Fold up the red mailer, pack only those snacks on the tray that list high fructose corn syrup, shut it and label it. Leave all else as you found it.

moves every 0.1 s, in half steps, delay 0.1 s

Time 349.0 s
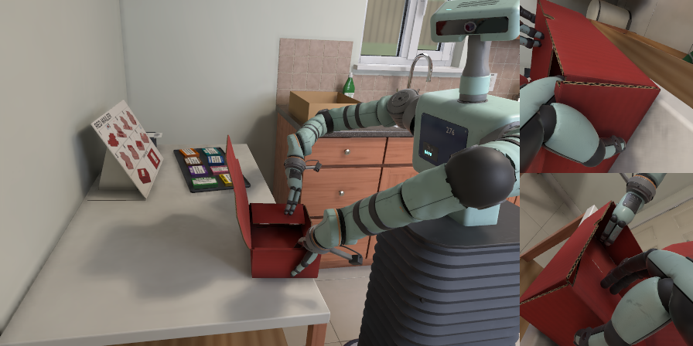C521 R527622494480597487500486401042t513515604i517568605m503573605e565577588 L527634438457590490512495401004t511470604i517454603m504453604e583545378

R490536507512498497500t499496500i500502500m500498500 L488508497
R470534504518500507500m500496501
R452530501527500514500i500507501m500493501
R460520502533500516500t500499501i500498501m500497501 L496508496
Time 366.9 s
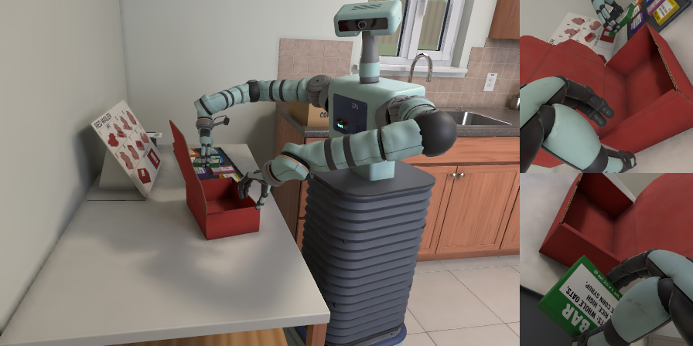C521 R459611563500600500496500400062t513503605i517577606m504578605e497559647 L500605472476597511566524429040t513487605i518434605m504434606e590543430

R520488457500534500500
R521488455500534500500
R521490451498536502500
R523490445498536502500
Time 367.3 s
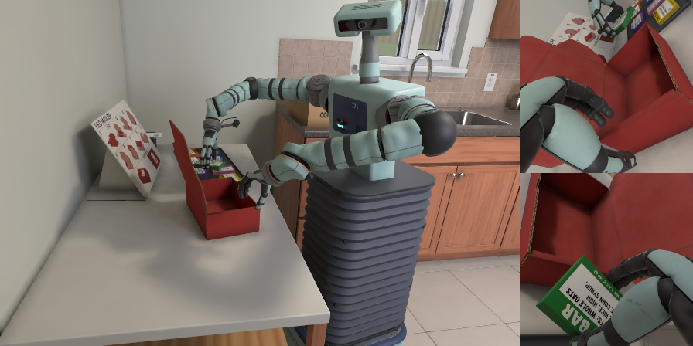C521 R463609553500600500469500405062t513503605i517577606m504578605e495556643 L500605472476597511566524429040t513487605i518434605m504434606e590543430

R523492441500536500500
R524496434500536500500
R524498426498536500500e478504427
R525498420498536500500
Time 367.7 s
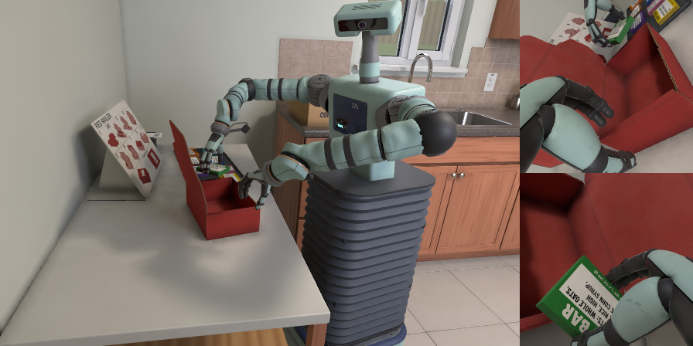C521 R468609538500600500444500417062t513503605i517577606m504578605e490556631 L500605472476597511566524429040t513487605i518434605m504434606e590542430

R525500416500536500500
R525500416500538500500
R525500416500538500500t499516500
R527500416500536502500
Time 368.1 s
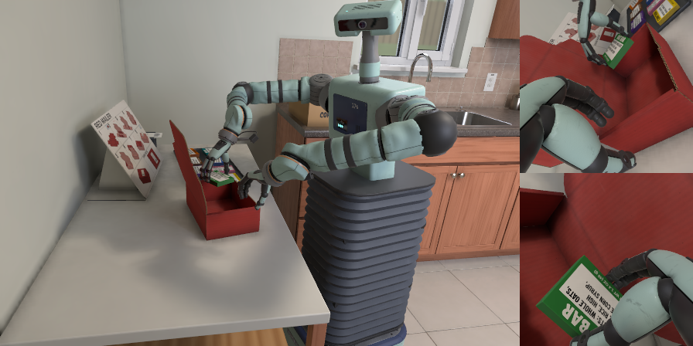C521 R473609519500600500423501436062t513503605i517577606m504578605e488558609 L500605472476597511566524429040t513487605i518434605m504434606e590542430

R527502418500536502500
R525502418498536500500
R524500425498534500500
R517500455500520500500
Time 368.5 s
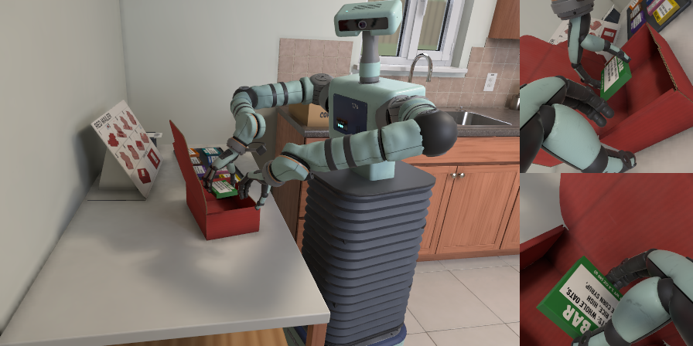C521 R478610500500600500409500458062t511503605i517577606m504578605e492558585 L500605472476597511566524429040t513487605i518434605m504434606e590542430

R507498488
hold
Rt501517500
hold
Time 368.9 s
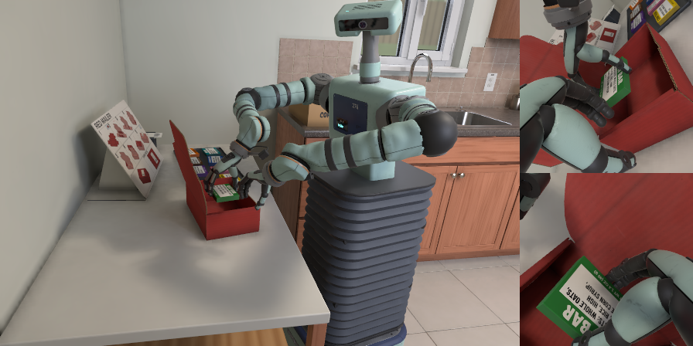C521 R479610499500600500408500461062t512503605i517577606m504578605e493559583 L500605472476597511566524429040t513487605i518434605m504434606e590542430

hold
R502538502
R500578502500502500500
R500586504
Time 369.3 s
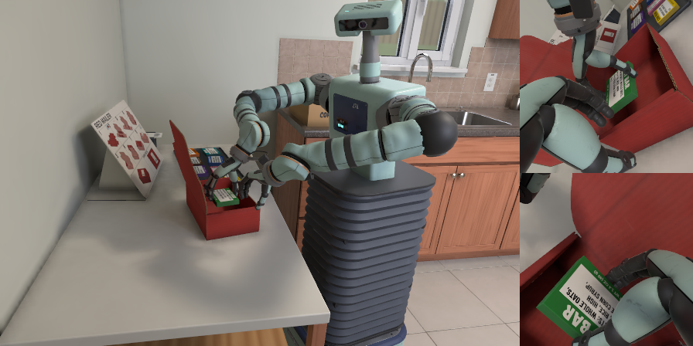C521 R479619498500600500408500461062t512503605i517577606m504578605e495564582 L500605472476597511566524429040t513487605i518434605m504434606e590542430

R502576504e512540493
R502562504
R502546502t501512500i500491500m500496500
R502524504t500504500i500497500m500499500
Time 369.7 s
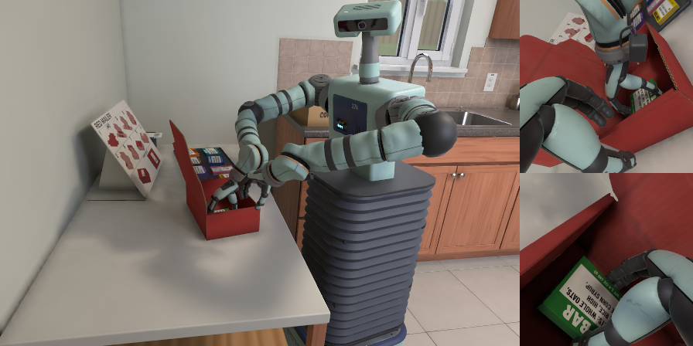C521 R479634498500600501408500461063t512502605i517577606m504578605e497572581 L500605472476597511566524429040t513487605i518434605m504434606e590543430

Rt500499500i500501500m500501500
Ri500501500
Rt500499500i500501500m500502500
R500498502m500501500
R500490502
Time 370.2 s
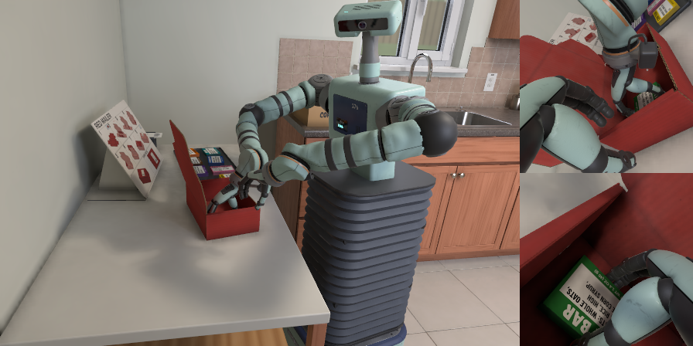C521 R479635498500600500408500461067t512500605i517580605m504580605e497572581 L500605472476597511566524429040t513487605i518434605m504434606e590543430

R502454502
R500414504t500499501i500501501m500502500
R499398512500496500500t500497500i500503500m500504500e481444515
R497404524500492500500t501497500i500504500e478444529
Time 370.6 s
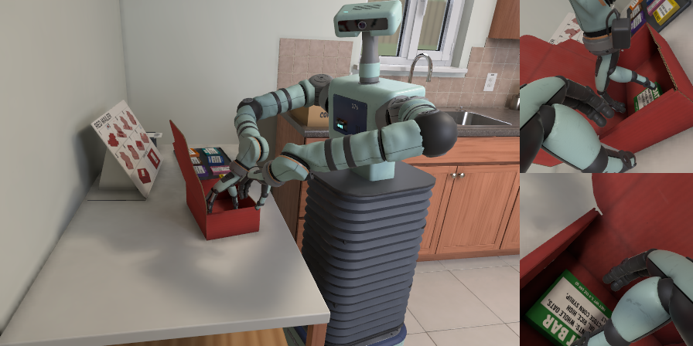C521 R479620499500600500408500460071t511498606i517581606m504582605e494564583 L500605472476597511566524429040t513487605i518434605m504434606e590542430

R489434555500482500500t501497499e472462564
R479466585500472500500t501497499
R474482600500468500500
R474488604502468498500
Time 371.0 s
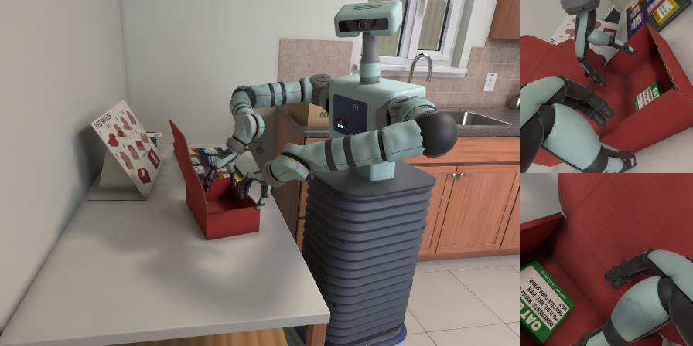C521 R475611515499600499417499444077t513495605i517584606m504584605e488558603 L500605472476597511566524429040t513487605i518434605m504434606e590543430

R476490604502466498500
R476490602500466500500
R478490601500466500500
R478492601502466498500
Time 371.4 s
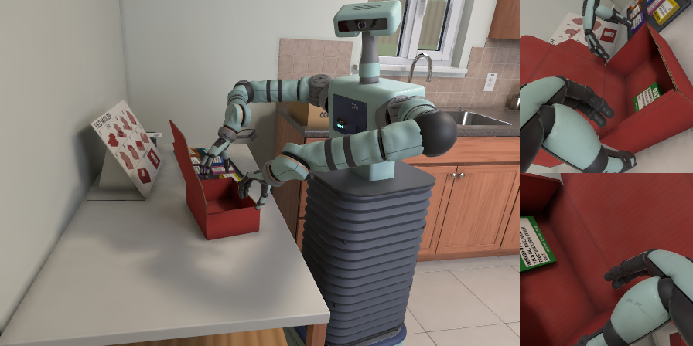C521 R469609537499600500434499425077t513494604i517584606m504584605e490556629 L500605472476597511566524429040t513487605i518434605m504434606e590543430

R482496599502466498500
R488502597500464498500
R495508590500464500500
R501512586500464500500
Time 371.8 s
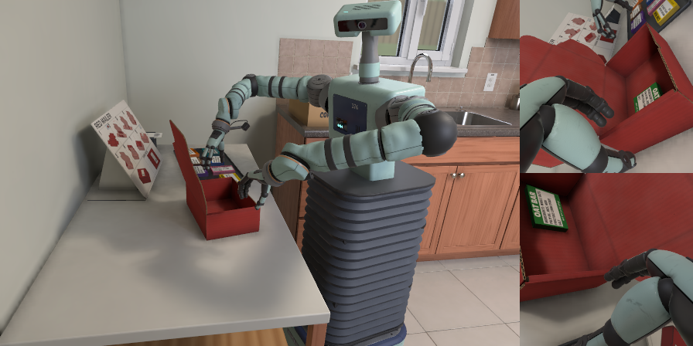C521 R466610557499600500456500410077t513494604i517584606m504584605e497553648 L500605472476597511566524429040t513487605i518434605m504434606e590543430

R503516584500464498500
R503516582500466498500
R505516582500466500500
R505518582502464500500
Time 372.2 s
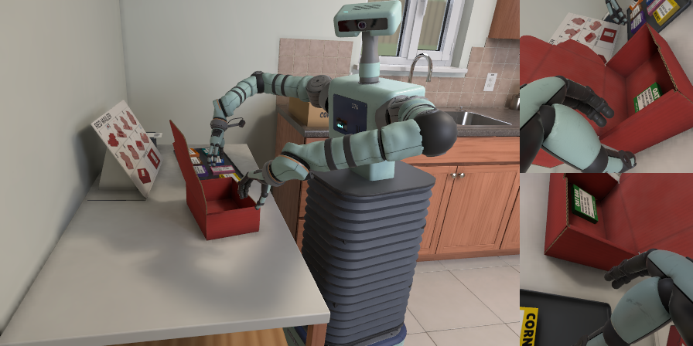C521 R467614575499600500482499402077t513494604i517584606m504584605e505551660 L500605472476597511566524429040t513487605i518434605m504434606e590543430

R505516582502464500500
R505516580500464498500
R505516580500464498500
R505516582500464500500
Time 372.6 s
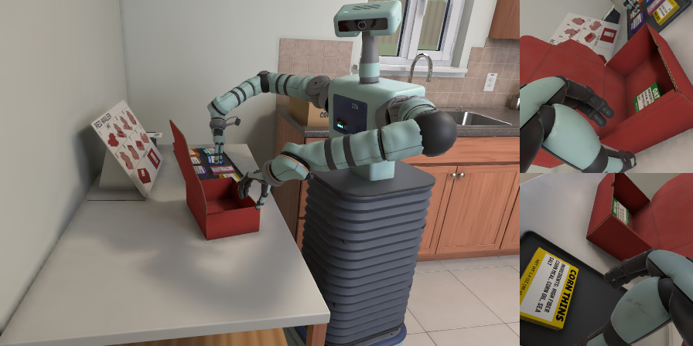C521 R467618593500600500509500400077t513494604i517584606m504584605e511552666 L500605473476597511566524429040t513487605i518434605m504434606e590543430

R507516582500464500500e515498513
R506516576502468500500
R505510548502480500500
hold
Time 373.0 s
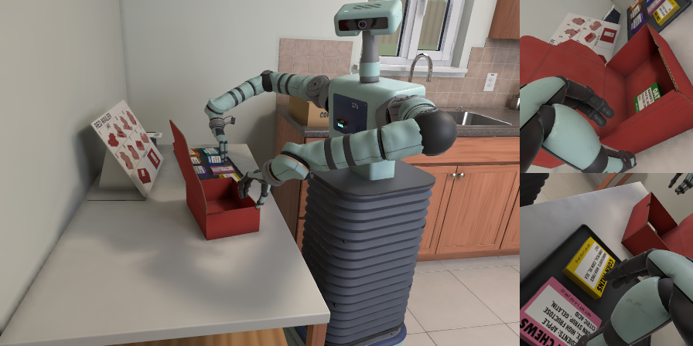C521 R468621608500600499531499405077t513494604i517584606m504584605e514551669 L500605473476597511566524429040t513487605i518434605m504434606e590543430

hold
hold
R502528500
R504558502
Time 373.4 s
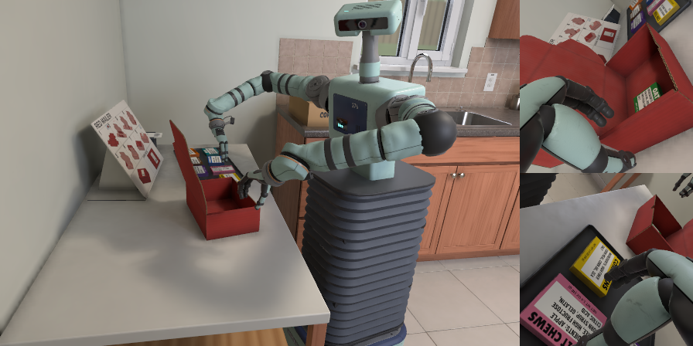C521 R468624608500600500531500405077t513494604i517584606m504584605e513553668 L500605472476597511566524429040t513487605i518434605m504434606e590542430

R504560502
R502544500
R504524500
hold
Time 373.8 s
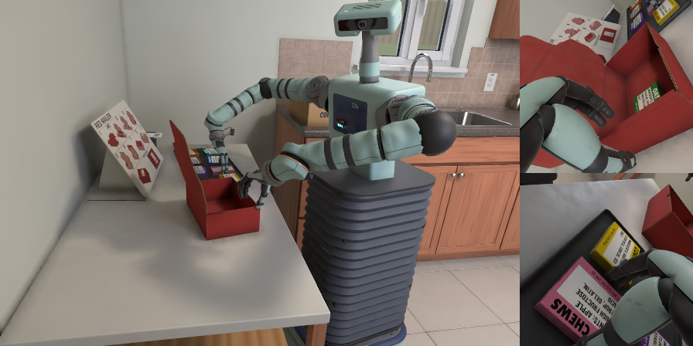C521 R468635608500600500531500405077t513494604i517584606m504584605e512559667 L500605473476597511566524429040t513487605i518434605m504434606e590543430

hold
Rt500503500i500498500m500497500
Rt500509500i500493500m500492500
Rt500503500i500495500m500499500
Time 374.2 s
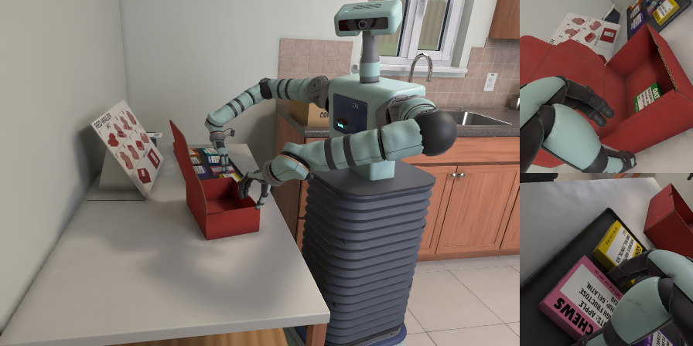C521 R468635608500600500531500405070t513498605i517581606m504581605e512559667 L500605473476597511566524429040t513487605i518434605m504434606e590542430

Rt500506501m500498500
Rt500513501i500494501m500496500
Rt501521500i500489501m500493500
Ri500488501
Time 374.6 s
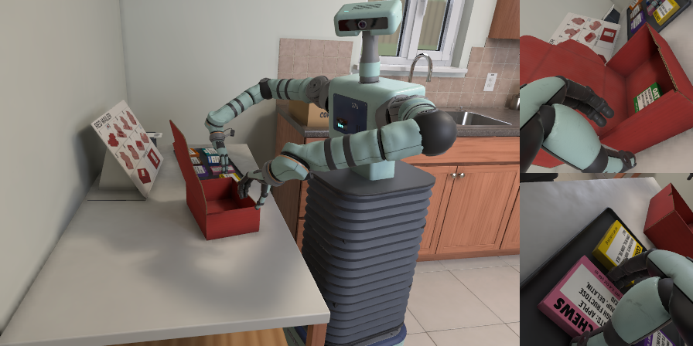C521 R468634608500600500531500405063t513503605i517579606m504579605e512559667 L500605473476597511566524429040t513487605i518434605m504434606e590543430

R500498504i500487500m500493499
R498498506
R500500508
R500494506m500494500
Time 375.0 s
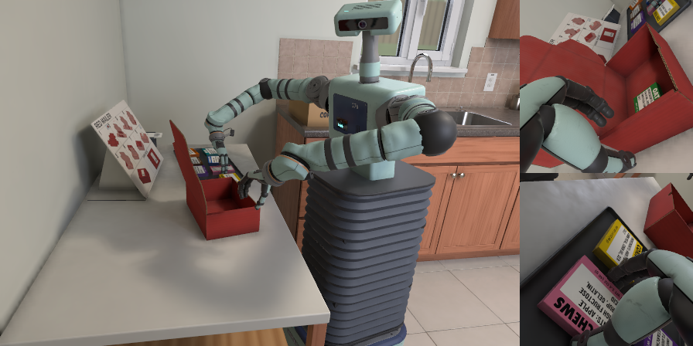C521 R468635609500600500531500405062t513503605i518578606m504578605e512559667 L500605473476597511566524429040t513487605i518434605m504434606e590542430

R500454504
R500412498
R503398484500506500500
R502406466500514498500
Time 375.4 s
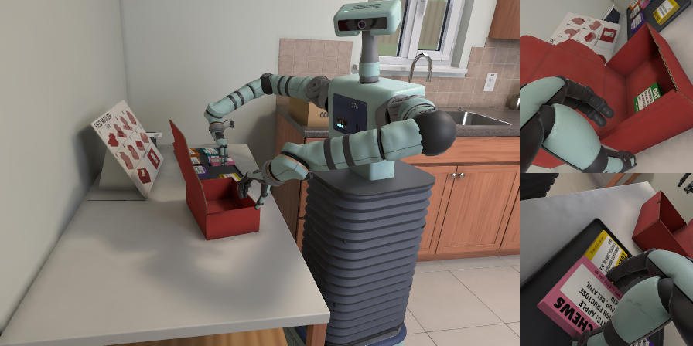C521 R468620608499600500529500404062t513503605i518578606m504578605e514551669 L500605473476597511566524429040t513487605i518434605m504434606e590542430

R499440444500524498500e489478491
R498472424500534500500e481494483
R497486418500538500500e479504481
R497488418498536500500e475504475
